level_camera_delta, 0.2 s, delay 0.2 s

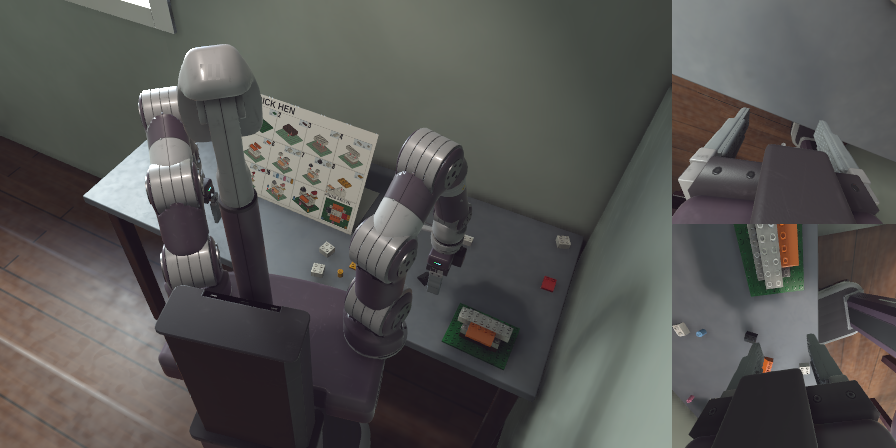R 243 1085 785, 1 100 -1, -42 -1 -91, 63. L -372 1153 1049, 0 100 0, 97 0 -24, 94. Base. Camera 1252, 0 75 66, 100 0 0

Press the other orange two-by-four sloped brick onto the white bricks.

R470528541501463501500 L500500500500500500500 B500500500
